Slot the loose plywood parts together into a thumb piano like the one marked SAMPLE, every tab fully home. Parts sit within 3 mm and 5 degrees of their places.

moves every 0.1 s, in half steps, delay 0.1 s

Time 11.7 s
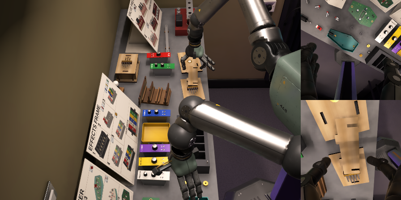C548 R532808579499600493600500491070t500451645i523603629m500538640r477600631e575673563 L506744383500600500459500591126t500576645i523426647m500426647r477426647e573668351

Rt500509491
R502506499t500503501m500495498
R503520497501500502500t500497504m500499500
R503530497t500501497m500501500
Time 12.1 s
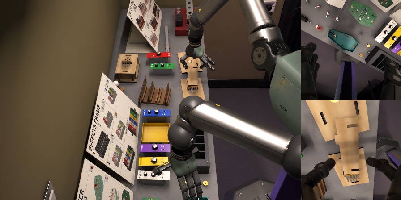C548 R532808580499600493600500491058t500461639i523603629m500536636r477600631e575674563 L506744383500600500459500591126t500576645i523426647m500426647r477426647e573668351

R503532497t500502498m500499500
R501530498t500500498m500501500
R501528496t500500497m500502501r500503497
R503524497t500501496m500502500
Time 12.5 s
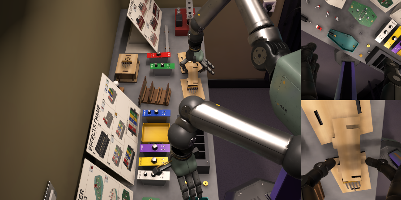C548 R532815579498600494600501491057t500461639i523603629m500535636r477600631e572678565 L506744383500600500459500591126t500576645i523426647m500426647r477426647e573668351

R505518497m500501500
R502512499
R502510499
R502508499
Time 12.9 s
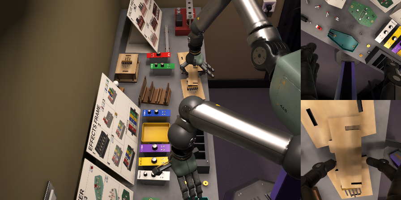C548 R532820579498600494600501491057t500462635i523603629m500537636r477601631e571682566 L506744383500600500459500591126t500576645i523426647m500426647r477426647e573668351

R502504499m500499499r500502498
R502504499t500504495m500496494
R502504499t500504494m500495494
R502504499t500504495m500495496
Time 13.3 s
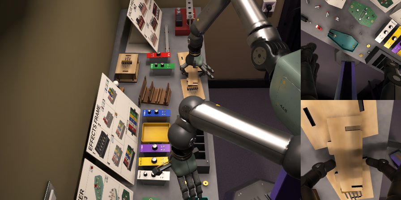C548 R532822579498600494600501491054t500463633i523603629m500535634r477600632e570683566 L506744383500600500459500591126t500576645i523426647m500426647r477426647e573668351

R502504499m500495499
Rt500501502m500499500
Rt500500505i500499501m500496499r500502498
Rt500503503i500496503m500493497r500499501
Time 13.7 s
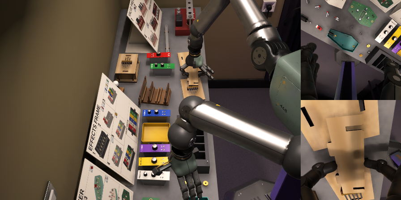C548 R532823579498600494600501491047t500466629i523603629m500531631r477600632e570684566 L506744383500600500459500591126t500576645i523426647m500426647r477426647e573668351

Rt500505501i500493506m500491496r500495504
Rt500506499i500494505m500492497r500494505
Rt500507496i500494505m500491498r500493505
Ri500494505
